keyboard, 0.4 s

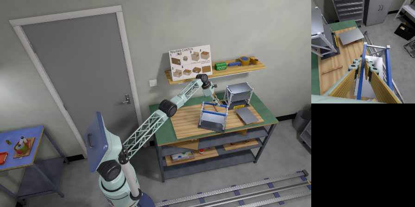R 522 1394 1444, 51 84 -17, -32 0 -95, 11. Base. Camera 1678, -5 68 73, 100 8 0

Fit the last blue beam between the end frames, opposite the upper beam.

> f8 x11
